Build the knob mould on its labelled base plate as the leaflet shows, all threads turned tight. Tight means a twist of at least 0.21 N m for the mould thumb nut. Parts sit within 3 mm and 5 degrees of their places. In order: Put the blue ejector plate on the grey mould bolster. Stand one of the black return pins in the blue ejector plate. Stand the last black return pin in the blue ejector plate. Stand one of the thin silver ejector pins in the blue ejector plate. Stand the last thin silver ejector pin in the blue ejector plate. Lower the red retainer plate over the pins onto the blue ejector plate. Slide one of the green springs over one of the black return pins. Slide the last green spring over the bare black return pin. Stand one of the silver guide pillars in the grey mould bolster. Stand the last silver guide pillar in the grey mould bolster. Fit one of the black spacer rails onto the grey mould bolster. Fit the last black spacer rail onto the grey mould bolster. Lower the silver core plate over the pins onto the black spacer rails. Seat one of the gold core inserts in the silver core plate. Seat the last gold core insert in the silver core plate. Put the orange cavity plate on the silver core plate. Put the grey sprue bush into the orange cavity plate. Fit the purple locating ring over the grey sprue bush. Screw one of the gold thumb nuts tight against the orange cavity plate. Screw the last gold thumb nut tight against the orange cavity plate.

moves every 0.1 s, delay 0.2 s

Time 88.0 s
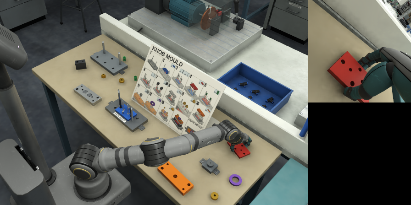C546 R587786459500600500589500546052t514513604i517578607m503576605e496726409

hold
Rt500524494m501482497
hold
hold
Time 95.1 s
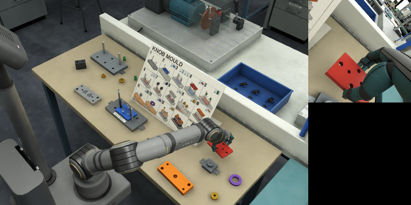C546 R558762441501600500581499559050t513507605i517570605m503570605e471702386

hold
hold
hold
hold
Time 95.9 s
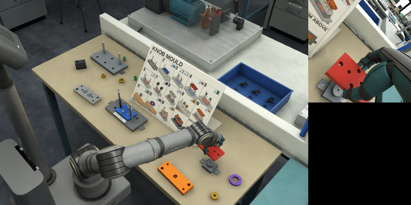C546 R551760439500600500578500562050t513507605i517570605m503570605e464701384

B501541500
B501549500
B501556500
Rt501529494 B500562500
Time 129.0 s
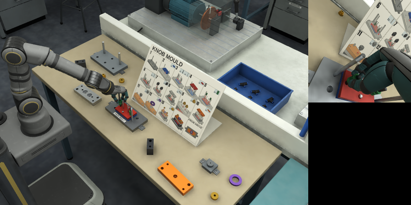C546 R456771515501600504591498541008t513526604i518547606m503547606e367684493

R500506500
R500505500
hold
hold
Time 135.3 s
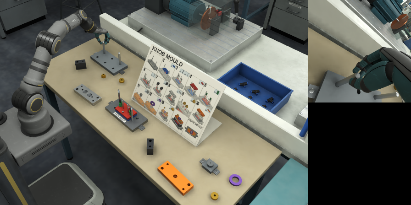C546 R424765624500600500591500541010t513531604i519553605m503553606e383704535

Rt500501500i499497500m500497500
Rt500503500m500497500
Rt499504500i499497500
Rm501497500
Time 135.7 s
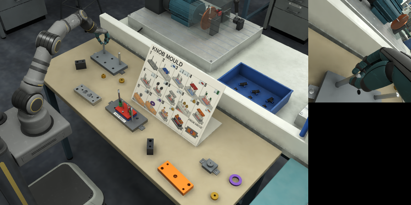C546 R424765624500600500591500541007t513531604i518550606m503550606e383704535

R501498499t499504499
R501490499t499505499i500497500m501497500
R501481497t498503499m500496499
R503477486500503500500t498501499i500496499
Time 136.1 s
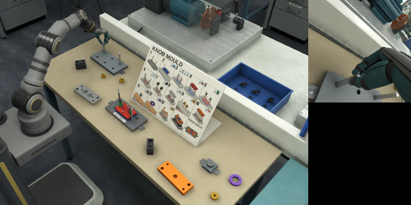C546 R424764624500600500591500541006t513531605i518550606m504550607e383704535

R507479471499506500500
R511483454499511499500
R514486443499513499500
R515489436500515499500
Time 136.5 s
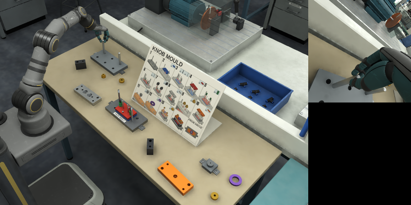C546 R426757615501600499594500535006t511529605i518547606m503548607e381698529

R515492434499515499500
R515494434499516499500
R515495434499516500500
R516496434499516500500
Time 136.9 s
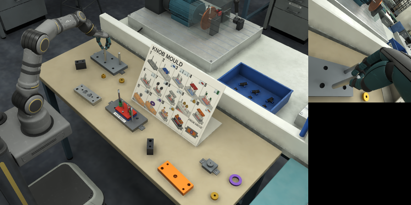C546 R431754595502600499598498519006t511529605i518547606m503548607e377691518

R516496434499515499500
R516498434499515499500
R515498434500516499500
R515500434500516499500
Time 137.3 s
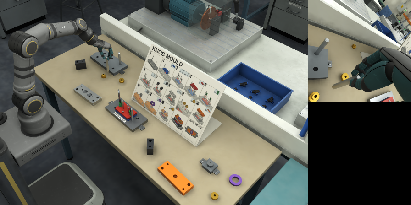C546 R436753571503600499600497500006t511529605i518547606m503548607e370686506

R516500435499516499500
R516502435499515499500
R516502435499515499500
R515505435500515499500
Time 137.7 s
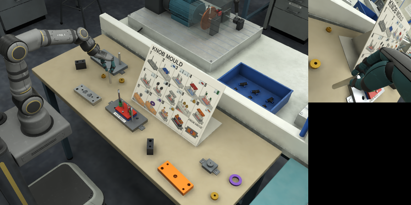C546 R442753547504600498598496480006t511529605i518547606m503548607e363684497

R514507438500515499500
R512511448499513499500
R509513461499509499500
R506513477499505499500
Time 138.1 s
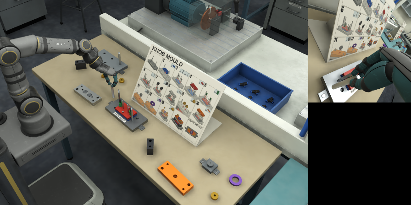C546 R448755522505600498592494461006t511529605i518547606m503548607e358684491

R503510490
R501506498
hold
hold
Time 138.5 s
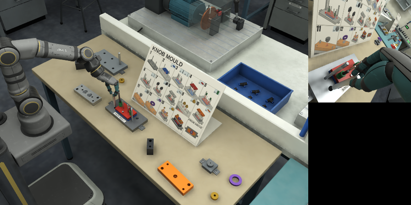C546 R449759516506600497590493457006t511529605i518547606m503548607e358684491

hold
hold
hold
R501500501
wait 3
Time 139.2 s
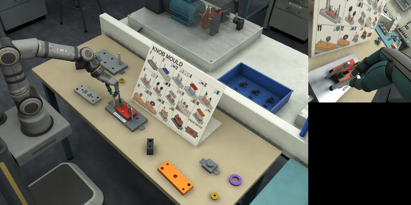C546 R449760516506600497590493457006t511529605i518547606m503548607e358684492

hold
R502500501499500502500
R502501502499500503500
R502504502499500503500
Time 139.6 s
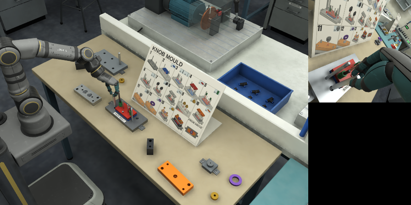C546 R449760516506600497590493457006t511529605i518547606m503548607e358684492

R501506500
R501506500
R501506500
R501506500
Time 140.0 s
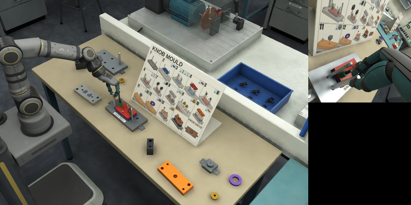C546 R449761517503600495590496457006t511529605i518547606m503548607e360684493

R501507500
R500507500
R500506500
hold
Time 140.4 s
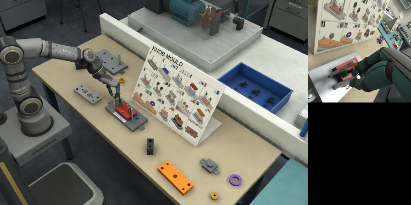C546 R449764517503600496590495457006t511529605i518547606m503548607e362684494

R501501500
hold
hold
Rt500502500i500499500m500499500
R501499500t500499500i500501500m500500501
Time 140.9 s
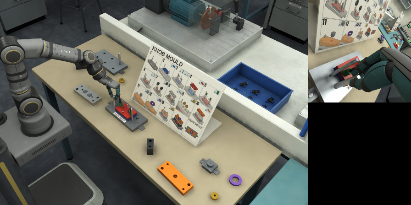C546 R449765517503600495590495457007t511528605i518547606m503549607e362684494

Rm500501500
R501497500t500498500i500502500m500502500
R500489500t500498500i500503500m500503499
R500478503t500497500i500503500m500503500
R500466513500499500500t501493500i500508500m500508499
R501460526501497501500i500508500m500508499
R501463542501495501500t501496499m500506498
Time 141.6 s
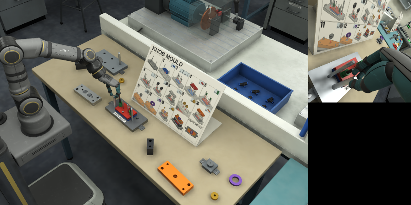C546 R449760517503600496590495457013t511526605i518550606m503552607e360684492

R501471554501493501500m500502499
R500482562500492501500
R500489565501492501500t501500500
R500495566501492501500
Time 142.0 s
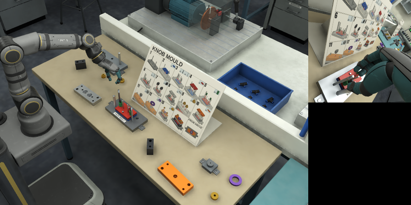C546 R449748530503600497592496462024t512521605i518558606m503558605e361684494

R501499566501492501500
R500503566501492501500
R500506565501492501500
R500509565502492500500
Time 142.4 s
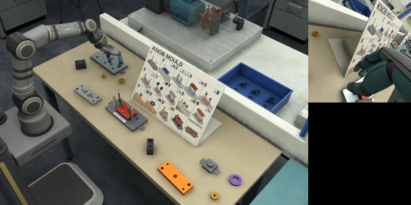C546 R449745557501600497596498472024t513521605i518558606m503558605e373686506

R501511564502492500500
R501515564502492500500
R500518561501492500500
R500521550501493500500
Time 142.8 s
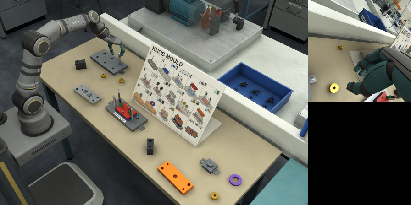C546 R449748580500600498598499482024t513521605i518558606m503558605e382693519

R500521537502495500500
R501517520
R501512508501499500500
hold
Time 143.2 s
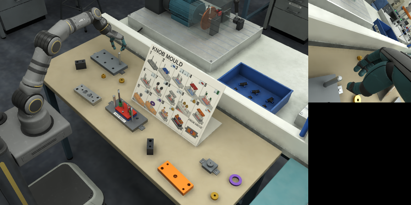C546 R449756598500600499599500489024t513521605i518558606m503558605e386701529

hold
hold
hold
hold
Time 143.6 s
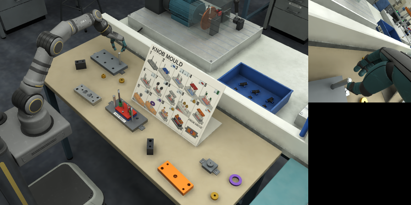C546 R449758599500600500599500490024t513521605i518558606m503558605e386702530

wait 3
R501503498
R501508498
R501514498
R500517499
R500515500
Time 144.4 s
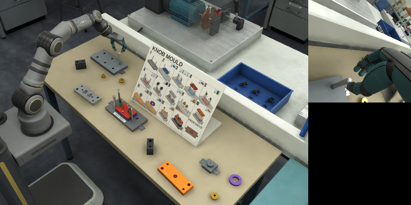C546 R449760599500600500599500490024t513521605i518558606m503558605e386702530

R500510500
R501505500
hold
hold
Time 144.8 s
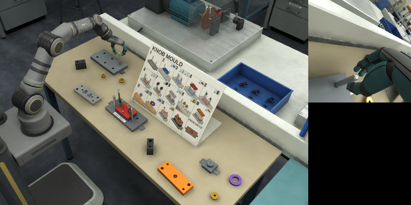C546 R449765599500600500599500490024t513521605i518558606m503558605e387702530

hold
Rt500506500i500496500m500497501
Rt500504500i501497500
Rt500504500
Rt500505500i500497500m500497500
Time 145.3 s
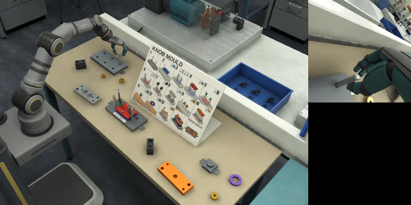C546 R449765599500600500599500490021t513523605i518556606m503557606e387702530

Rt500505500m500497500
Rt500505500
Rt501504500i500497500m500497500
Rm500497500
Ri500497500m500497500
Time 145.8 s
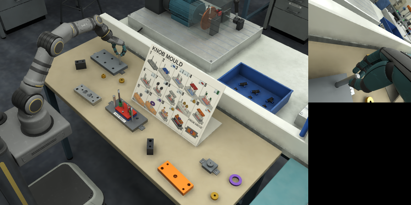C546 R449765599500600500599500490011t513530605i518553606m503553606e387702530

Rt500501500i500497500m500496500
Rt500502500
Rt499503499i499497500m500496499
Rm500495498
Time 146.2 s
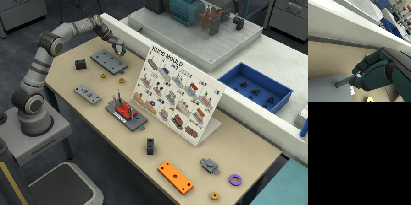C546 R449765599500600500599500490007t514531605i518551606m503550606e387702530

R500499499t498502499i499496499
R500491499t498503499
R500482497
R501475488t499506499i499498500
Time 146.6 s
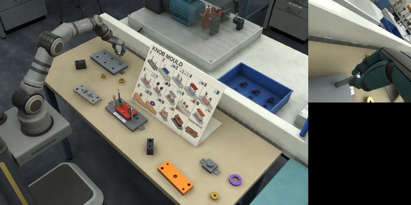C546 R449765599500600500599500490005t512530605i518548606m503547606e387702530

R501474475e496482478
R502478459
R502483448
R502488441
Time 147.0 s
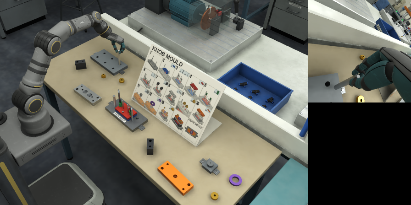C546 R449757593500600500599500490005t512530605i517549607m503547606e385699527

R503491438
R503495438
R503498438
R502502438
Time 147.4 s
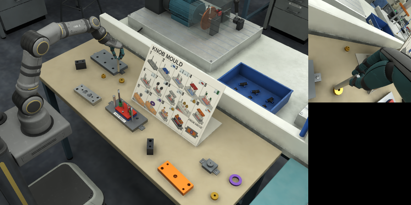C546 R450753572500600500600500490005t512530605i517549607m503547606e379689512

R502505441
R502511452
R502514465
R501512481
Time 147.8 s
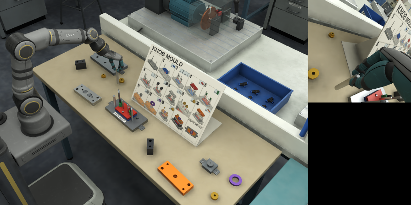C546 R450754550500600500600500490005t512530605i517549607m503547606e369685501

hold
hold
hold
hold
